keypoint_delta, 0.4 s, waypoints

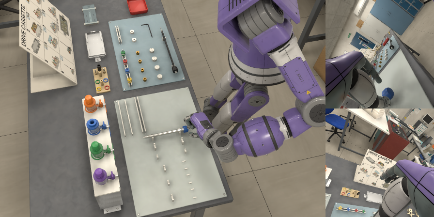R -58 661 953, 0 100 0, -99 0 11, 96, tips 15 -12 123, 21 106 124, 4 106 125, -13 107 122. L 104 1089 674, -45 84 30, 21 42 -88, 20, tips 15 -23 124, 15 -71 125, 7 -44 74, -10 -40 66. Base. Camera 1141, 0 82 57, 100 0 0

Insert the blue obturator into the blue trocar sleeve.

R500500500 L486525508499498504500502496t500499500i500500500m500500500r500500500 B500500500
